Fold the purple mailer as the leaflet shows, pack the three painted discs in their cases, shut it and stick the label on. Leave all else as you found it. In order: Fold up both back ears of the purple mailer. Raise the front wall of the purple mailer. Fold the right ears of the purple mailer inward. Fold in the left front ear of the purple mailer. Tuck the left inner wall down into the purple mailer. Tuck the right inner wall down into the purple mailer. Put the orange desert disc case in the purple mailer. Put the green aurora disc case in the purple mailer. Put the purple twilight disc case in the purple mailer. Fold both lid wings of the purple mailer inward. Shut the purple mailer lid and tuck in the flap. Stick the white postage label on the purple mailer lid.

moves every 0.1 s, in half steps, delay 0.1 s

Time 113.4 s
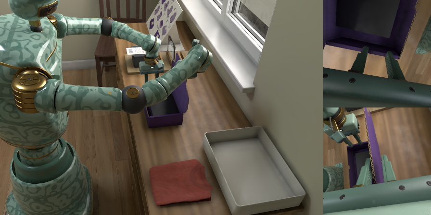C540 R529675518486574565598500520020e481649437 L496716545504598483402500481038e438664600

hold
R500500500500500500495
hold
R500498500500500500497
R500498500
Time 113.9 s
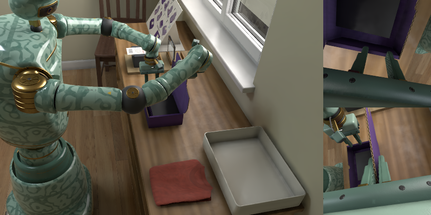C540 R529675518486574565598500520002e481649437 L496716545504598483402500481038e438664600

R500498500501500498497
hold
hold
R500498500500500500504
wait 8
R501498498
hold
hold
R502498499502500484500
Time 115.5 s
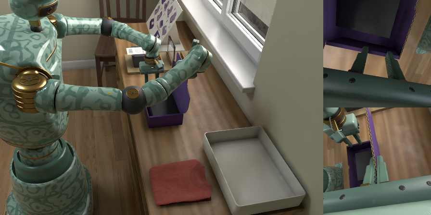C540 R529675518487574566598500520002e481649436 L496716545504598483402500481038e438664600

R504500499505500468500 L496510499
R505500497507500462500
R505502497507502462500
R505504497507502460500e491520452
R507504498507500460500
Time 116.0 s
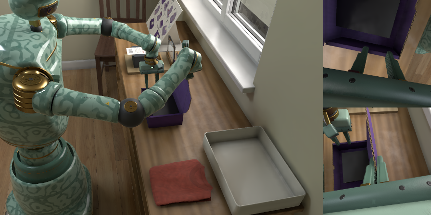C540 R530676518510570571593467519002e480655424 L496716545504598483402500481037e438664600

R507506498507500460500
R506506500507502460500
R506508500507500462500
R506508500507500462500
R508510500507500462500
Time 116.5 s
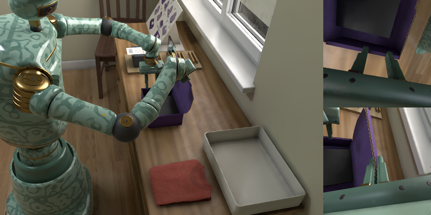C540 R531676518532558575577438516002e477661417 L496716545504598483402500481037e438664600

R508510500507500462500
R508510500507500462500
R508512500505500462500
R508512500504500464500
R508512500506500464500
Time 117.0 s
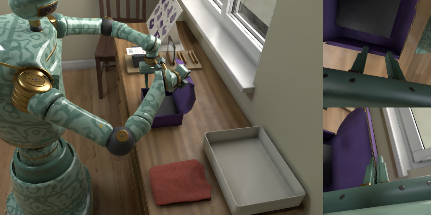C540 R532678518550538578550414510002e473671412 L496716545504598483402500481037e438664600

R508512502506498464500
R508512502504498464500
R510514503504500464500
R510514503506500464500
R510514501504500464500
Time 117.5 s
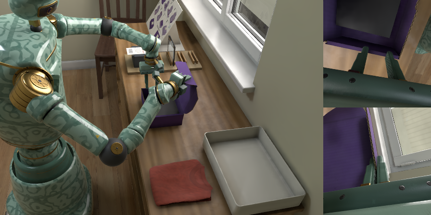C540 R534680518558512580517401503002e466684412 L496716545504598483402500481037e438664600

R512514501504500464500
R512514501506500464500
R510512501504500470500
R498504499499502498500
R487494496495502526500
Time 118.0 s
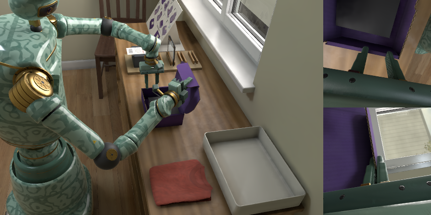C540 R536682519558489581486401496002e460695417 L496716545504598483402500481038e438664600

R481492494492500535500
R480492496492500535500
R480492496491500537500
R480492496493500538500e521462485 L498510501
R482492497494500536500e519464491
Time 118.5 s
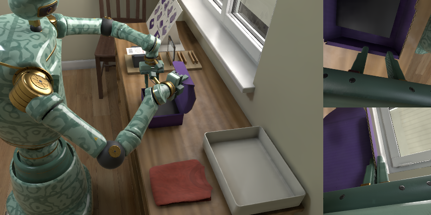C540 R531679518558515580520402504002e465686411 L496716545504598483402500481038e438664600

R484494498493500538513e521460493
R488494499493500538500
R489490495494500536518 L497506503
R481478474494500529500 L497486510500500500500
R470468452495498526500 L498464520496500499500
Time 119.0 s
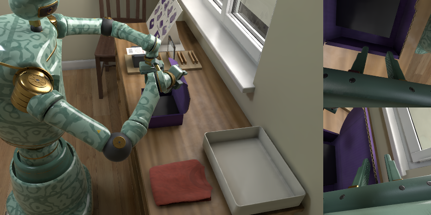C540 R527677516549539578552415510032e470675409 L496716545503598483402500481038e438664600

R465466440495498524500 L501448525490500499500
R471474435495500524503 L504450528484500498500
R487490438496500528500 L511456534480500496500
R502502442494500534500 L514462539480500498500
R513512446493498538500 L516464540480500498500
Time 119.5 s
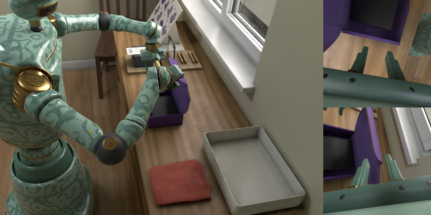C540 R521671499537554576571431514035e468664397 L498703553506595470402500481038e433661607

R518518451493498538503 L518466540480500498500
R520520452493500538500 L517468542480498498500
R521522454493500538500 L519468541482498497500
R525522457493500538500 L527468537482500497500
R526524462493500538500 L535468531480500498500
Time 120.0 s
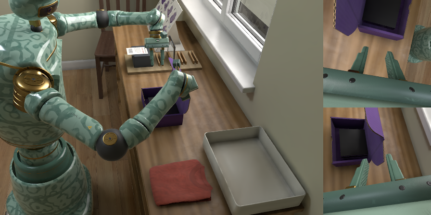C540 R528677486514569571591462518038e469659396 L503694565508588452402498480038e430659611

R528530475494500536500 L545474517480500498500
R532536490494500536500 L553480505480500496500
R531538507493500538500 L557486496482498497500
R526534520493500533500 L555490491482498497500
R514520516494500519500 L532496490
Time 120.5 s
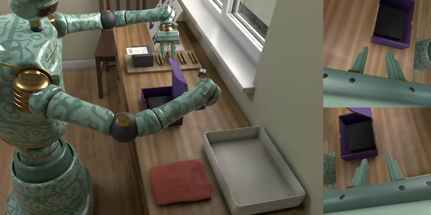C540 R536686483488574566598498520038e476656411 L517688568510576436402497481038e438657602

R503508505 L510498495
hold
L498498499500500500500
hold
hold
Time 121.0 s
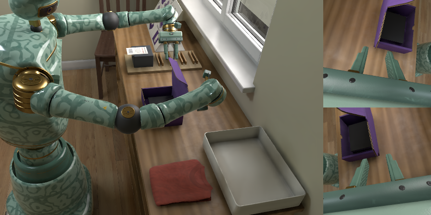C540 R537688484484574565598503520038e479654419 L520688567510574434402496481038e442656597

L465522486492500498500
L431546474484500498500
L423556465482500497500
L432556454482500497500
L448556435482502497500
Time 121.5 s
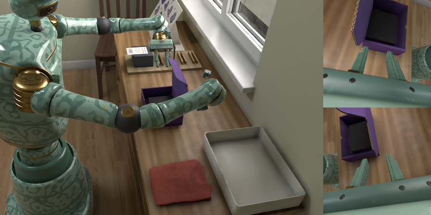C540 R537688484484574565598503520038e479655419 L506699559512566426402497481038e427671609

L463556425482502497500
L475556420482500497500
L483552422484500498500
L489540451490500499500
L494528484
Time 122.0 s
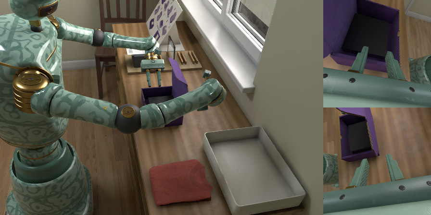C540 R537688484484574565598503520038e479655419 L500713541513555418402496482038e422684606

L498520499
L500516500
L500510500
L498510501
hold
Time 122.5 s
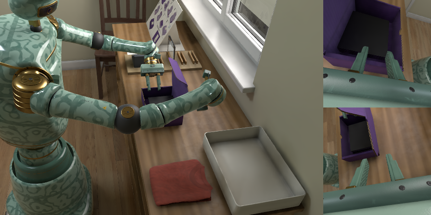C540 R537688484485574565598503520038e479654419 L500716540514554417402497481038e422687604

hold
L498518501
L498526501
L497528503
hold
hold
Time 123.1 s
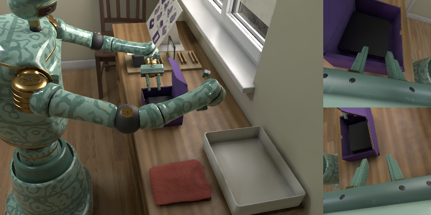C540 R537688484485574565598503520038e479654419 L500717540515553417402498481038e421687603

hold
L497492503
L499464510
L506440537507500504500
L510440567513500504500
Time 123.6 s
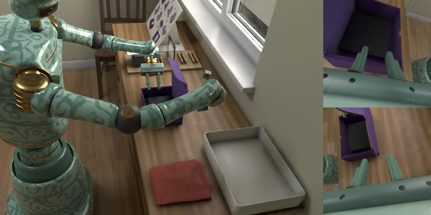C540 R537688484484574565598503520038e479655419 L500712542514555418402497481038e422683606

L517444580518500503500
L527446579518500503500
R500500500 L544444565517500505500
L558442552518500503500
L570444539518500503500
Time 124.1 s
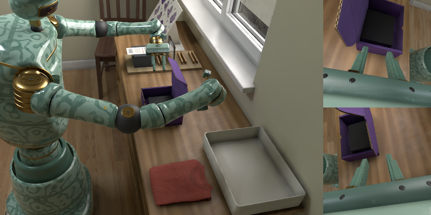C540 R537688484484574565598503520038e479655419 L507698560512566426402496481038e428670608

L571450529516500502500
L544470513510500501500
L514488502
hold
hold
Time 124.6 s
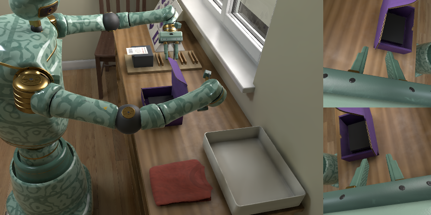C540 R537688484484574565598503520038e479654419 L520688567510574433402496481038e442656596

hold
hold
L498500499
L499500498
L499500498
hold
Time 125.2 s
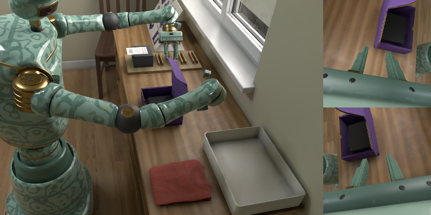C540 R537688484484574565598503520038e479654419 L520688567510574434402496481038e442657596

hold
R486530527 L502526471
R477562552500500500496 L506552443502502499496
R480568555 L507558440
R487552546500502500494 L507548452500500500494e505522483
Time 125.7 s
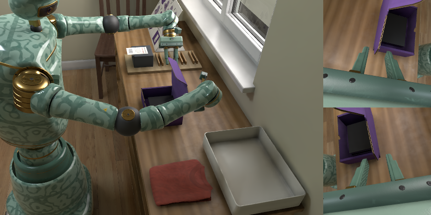C540 R534697491484574565598503520034e478661421 L521695559510575434402497482034e443662593

R492530529 L502532470e503510488
R494514513500500500500 L500514485
R497504503
hold
hold
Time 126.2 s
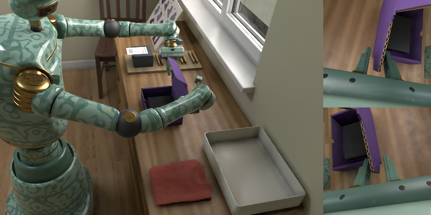C540 R532703497484574565598503520028e478663424 L522702553510575434402497482028e444664592

R498498499500500500494 L500498500500500500494
hold
R500498500500500500494 L498498499500500500494
hold
R498498499500500500494 L498498501501500498494
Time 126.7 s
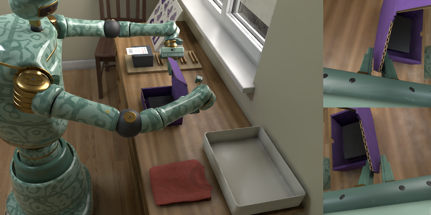C540 R533703497484574565598503520016e478663424 L522702553510575434402496481018e444663591

R498500499
R498500499500500500497 L500500500500500500496
hold
R500498500500500500497 L498498499500500500497
hold
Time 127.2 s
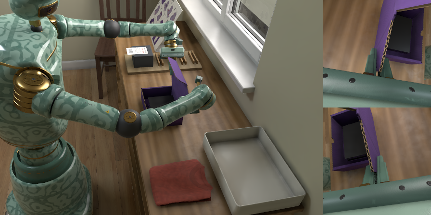C540 R532703497484574565598504520002e478663424 L522702553510575434402497481002e444664592

hold
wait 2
R498498499500500500504 L500498500500500500504
L500496500
hold
L498496501
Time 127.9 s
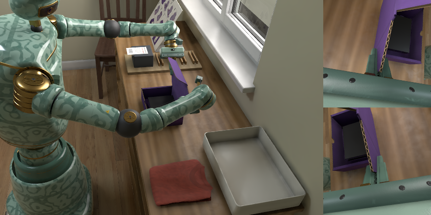C540 R533703497484574565598504520002e478663424 L522702553510575434402497481002e444663592

hold
hold
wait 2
R494498498498516499500 L494496498501484498500
R490498497498532499500e485504437 L491496495499470498500
R486496498499536498500e483500435 L485496494499466498500
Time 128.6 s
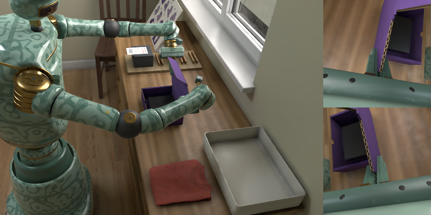C540 R532703497488574566599503515002e478664421 L522701553513575435403497476002e442664594

R488496499501536498500 L489494495499464498500
R490498499501536498500 L489496495499464496500
R489500501501536498500 L490496493499464496500
R489500501499538498500 L490496493498464493500
R489500501499538496500 L490496493498464491500
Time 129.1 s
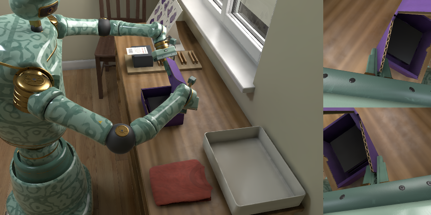C540 R530703497513574566598500480002e473664406 L519701552536575445416500445002e431668607

R489502501500536494500 L491496493498464491500
R489502501500534494500 L491496493498466491500
R489502501500534494500 L492498491498466491500
R489504501500536494500 L490498491499464489500
R489506501502536494500 L490500491497466489500
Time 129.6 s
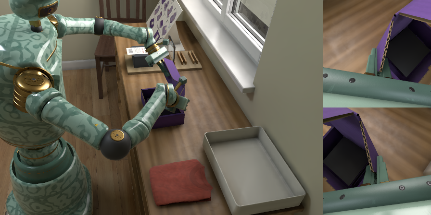C540 R527702497540570559585495448002e470663400 L517701551558572461440504420002e424670612

R491506502502534492500 L492498491498466487500
R491506504502534492500 L494500492498466487500
R491506502503534490500 L495498490496466486500
R493508504503534490500 L494500492496468486500
R493508504505534491500 L494500492494468484500
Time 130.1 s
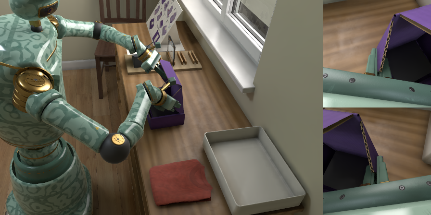C540 R524703498563563546563494422002e470669402 L514702549574564483471507405002e423676610

R493508504505534489500 L495500490494468484500
R493508502505534489500 L495500490492468483500
R493510502505532489500 L495500490492468483500e504538464
R493510502508532488500 L495500490493470481500
R493512502507528483500 L494502492492474477500
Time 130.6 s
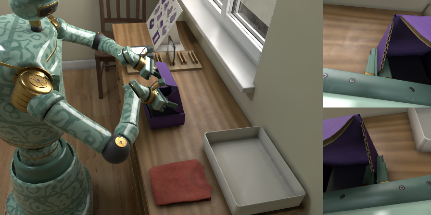C540 R521704499581552528534498406002e469680411 L513703547584553506504505400002e424687601

R491516502506522479500 L492506491493480473500
R490518499506516473500 L488508492497486468500
R488520497503510468500e481532509 L485510494500494465500
R491522495502506465500e484522504 L487512494502500463500
R493520496500502465500 L487512494504502466500
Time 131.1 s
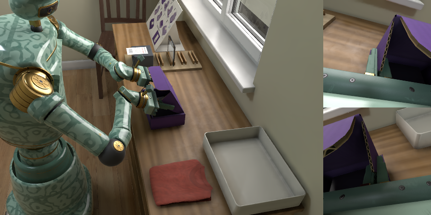C540 R518706500594530518518504402002e464691417 L510705545593530521522499402003e420698594

R495516496496502476500 L489508495503504476500
R499510498495504488500 L493504496501504490517
R501506498495504496500 L493500496
L485500496498502499500e496498507
L456496494e483506510
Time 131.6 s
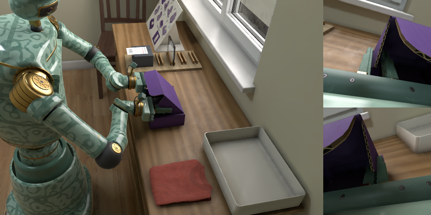C540 R517709500598513518518503402002e461694417 L508707544597512520521498402020e416700595

L425490487e465518507
R500502500 L409488484e455526504
R500504500 L412488489499500502500e455522504
R500504500 L443492517495502511500e464500525
L479496546492504521497e475472551
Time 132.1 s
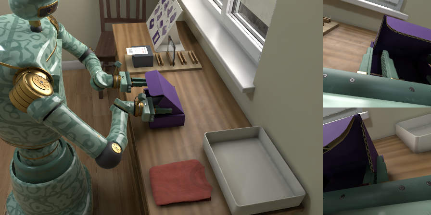C540 R517710500598512518517503402002e461694417 L489705541597513519520497402020e407704597

L494498557490506526500
L497494553489508530494
L499486548487508532500
L501478540487508532497
L507468525487508532500e517442534
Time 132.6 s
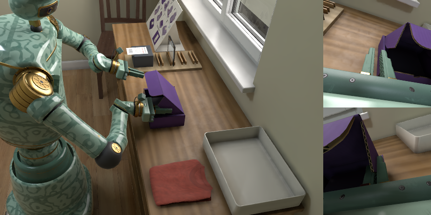C540 R517710500598512518517503402002e461694417 L486703554592538510515490402012e401693611

L512460510487508532500
L514458496486508534500
L514458487486508534497
L516458482487510532500
L516458480487510532497
